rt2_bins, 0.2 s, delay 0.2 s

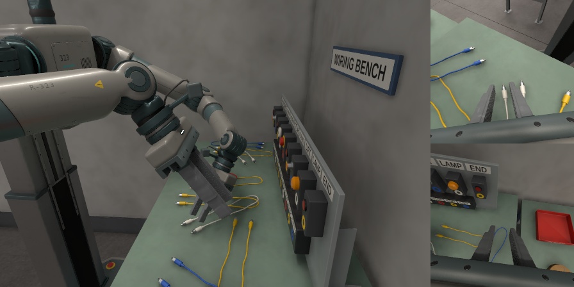R 622 -392 320, 57 1 -82, 1 -100 0, 34. L 506 -113 68, -43 -41 -81, -70 71 1, 34. Base. Camera 667 -794 607, -13 91 -38, 99 12 -3

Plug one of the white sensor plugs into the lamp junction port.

0 128 128 128 128 128 128 187 128 128 128 128 128 128 187 128 128 128
